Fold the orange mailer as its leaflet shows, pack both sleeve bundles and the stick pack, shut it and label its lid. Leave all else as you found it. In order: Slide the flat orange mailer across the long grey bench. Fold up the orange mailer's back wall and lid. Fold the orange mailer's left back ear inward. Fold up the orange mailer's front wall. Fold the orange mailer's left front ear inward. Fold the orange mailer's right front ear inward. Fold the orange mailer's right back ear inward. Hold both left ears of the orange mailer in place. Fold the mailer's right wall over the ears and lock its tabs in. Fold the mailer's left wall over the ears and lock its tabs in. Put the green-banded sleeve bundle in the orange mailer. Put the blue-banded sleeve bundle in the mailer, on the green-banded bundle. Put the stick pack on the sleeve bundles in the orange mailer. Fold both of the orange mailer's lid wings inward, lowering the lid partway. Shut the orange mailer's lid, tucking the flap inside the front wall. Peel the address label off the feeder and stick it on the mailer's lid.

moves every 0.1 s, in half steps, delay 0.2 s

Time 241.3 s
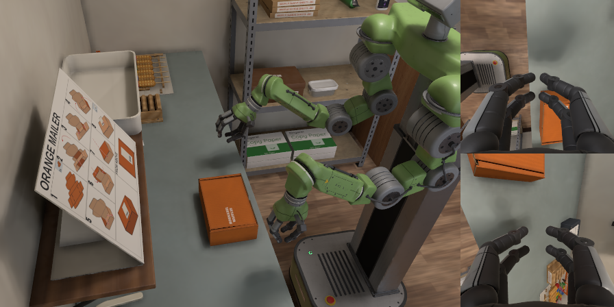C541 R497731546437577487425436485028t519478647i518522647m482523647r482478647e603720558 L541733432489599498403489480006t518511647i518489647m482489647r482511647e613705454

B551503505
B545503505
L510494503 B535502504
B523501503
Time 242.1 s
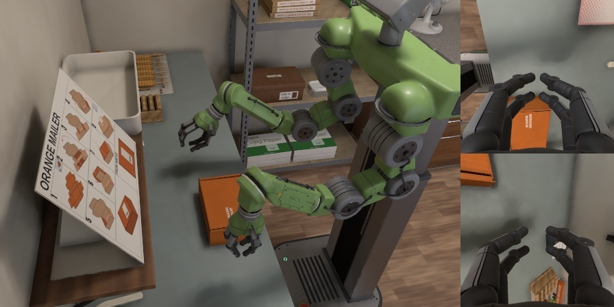C541 R469732535438577486425436483028t519478647i518522647m482523647r482478647e577720550 L516734422490599498403489478006t518511647i518489647m482489647r482511647e589705447

hold
hold
hold
hold
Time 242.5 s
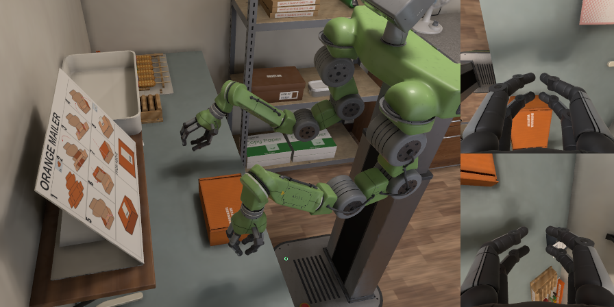C541 R470732535438577486425436483028t519478647i518522647m482523647r482478647e577720550 L516734423490599498403489478006t518511647i518489647m482489647r482511647e588705446

hold
hold
hold
R472500537500498500500
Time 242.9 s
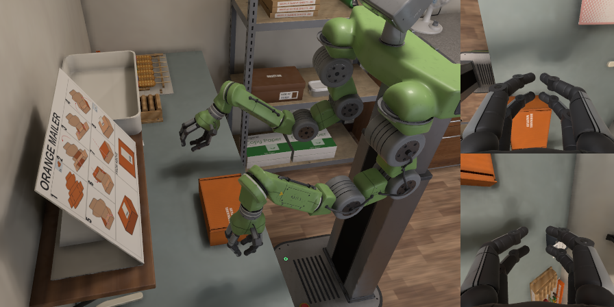C541 R470731535438577486425436483028t519478647i518522647m482523647r482478647e577720550 L516733423489599498403489478006t518511647i518489647m482489647r482511647e588705446

R442500572500494500500
R424500594500492500500
R425500592500492500500
R422498589501494498500
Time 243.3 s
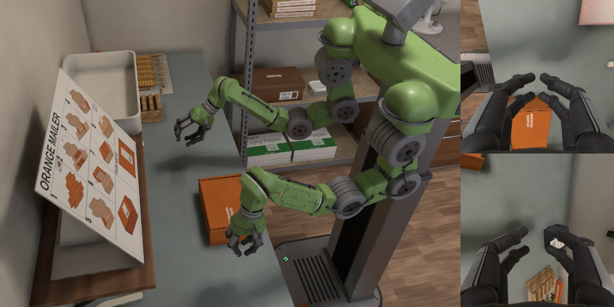C541 R460732547439577483425436481028t519478647i518522647m482523647r482478647e568718553 L516734422489599498403489478006t518511647i518489647m482489647r482511647e588705446

R419496584501494498500
R411496575503494499500
R406500565503496497500
R401510542504496493500
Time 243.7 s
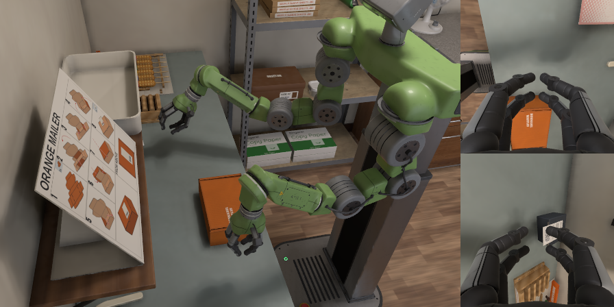C541 R443732563441578480425438477028t519478647i518522647m482523647r482478647e550711561 L516733423489599498403489478006t518511647i518489647m482489647r482511647e588705446

R404520518506498489500
R429532499506500487500
R459536489506500489500
R486526491
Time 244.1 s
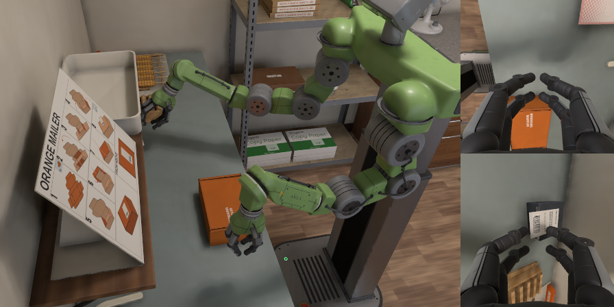C541 R424736569448583481421444474028t519478647i518522647m482523647r482478647e532700565 L516734423489599498403489478006t518511647i518489647m482489647r482511647e588705447

R499510496
hold
hold
hold
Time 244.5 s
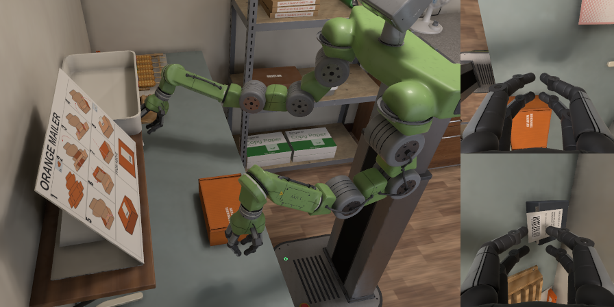C541 R423740568450585482420447473028t519478647i518522647m482523647r482478647e529699564 L516733423489599498403489478006t518511647i518489647m482489647r482511647e589705447

R501498498
R499496497
R499496496
hold
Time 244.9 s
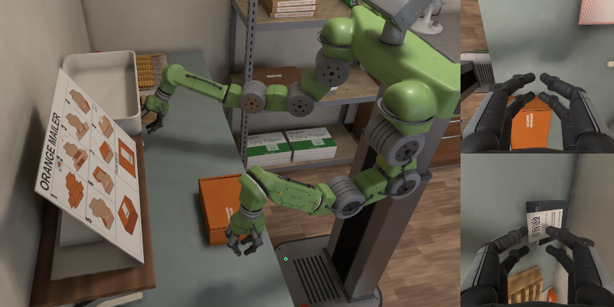C541 R422740568449585483420447473028t519478647i518522647m482523647r482478647e529698564 L516734423490599498403489478006t518511647i518489647m482489647r482511647e588705447

hold
hold
R489516496502502492500
R477534493504502487500
R476546490504500489500
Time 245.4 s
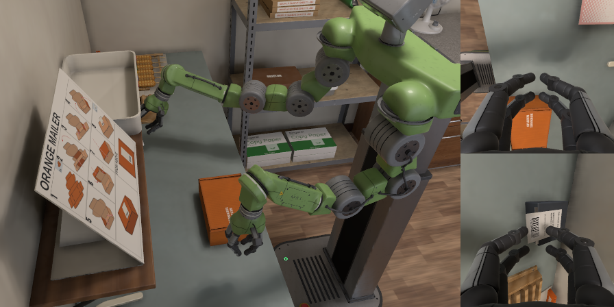C541 R422740568450585483420447473028t519478647i518522647m482523647r482478647e528697564 L516734423489599498403489478006t518511647i518489647m482489647r482511647e588705447

R485548493
R493540496
R495528496
R491516495
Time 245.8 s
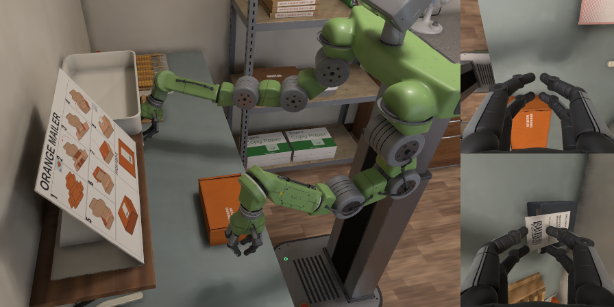C541 R417750566456588484416453472028t519478647i518522647m482523647r482478647e522694563 L516734423490599498403489478006t518511647i518489647m482489647r482511647e588705447

R487510494i500497500m500497500
R491506495t500503499i500496499m500496499r500504499
R499502497501500504500t500507497i500491497m500491497r500509497
R504498499497502510500t500505500i500496500m500496500r500504500
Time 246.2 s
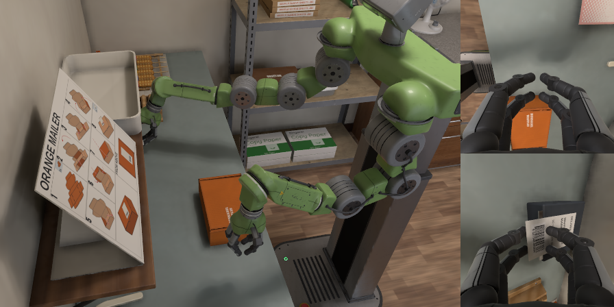C541 R415754565455588484416453472027t519478647i518521647m482521647r482478647e519692563 L516733423489599498403489478006t518511647i518489647m482489647r482511647e588705447

R506498500496502513500t500503501i500497501m500497501r500503501
R506498502496500513500t500502502i500498502m500499502r500501502
R504500501496500513500t500504501i500496501m500497501r500503501
R502500501495500515500t500506500i500501500m500495500r500505500
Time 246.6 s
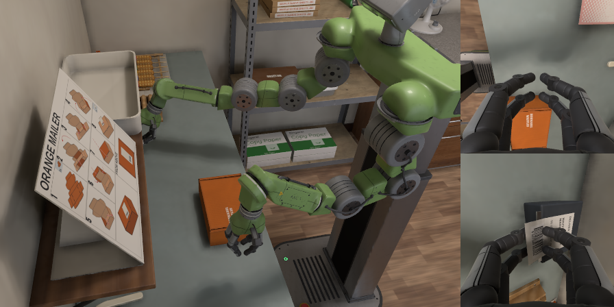C541 R415754565449584483420446474016t519484647i518516647m482516647r482483647e523698563 L516733423489599498403489478006t518511647i518489647m482489647r482511647e589705447

R504500499496500513500t500506500m500494500r500506500
R504500499497500510500t500506500m500494500r500506500
Rt500506500i500501500m500500499r500505500
Rt500506499m500500499r500506500
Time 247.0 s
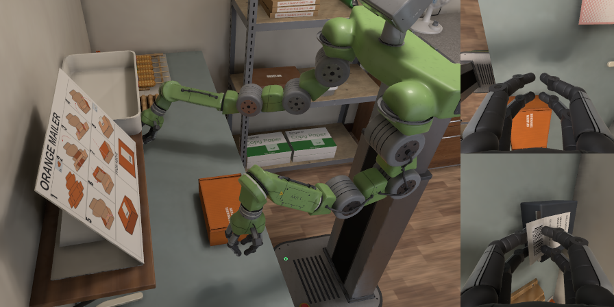C541 R415754565442579481425439475010t519490647i518516647m482513647r482488647e528703564 L516734423489599498403489478006t518511647i518489647m482489647r482511647e588705447

Rt500502499i500498499m500496498r500502499
Rt500503498i500493498m500489497r500505497
Rt500505497i500489496m500485495r500508495
R503498499499500502500i500491497r500507497
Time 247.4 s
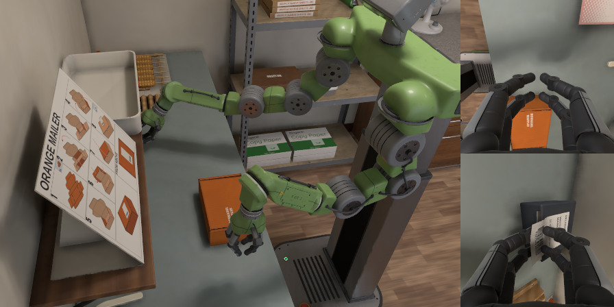C541 R415754566441579481425438475006t519494647i518516646m482513647r482493646e528703564 L516733423489599498403489478006t518511647i518489647m482489647r482511647e588705447

R506492500496500513500i500496499m500488496r500506498
R510484503492500527500i500498500m500489496
R513478504487500534500m500491496r500507497
R515476505487500536500i500497499m500492497r500508496
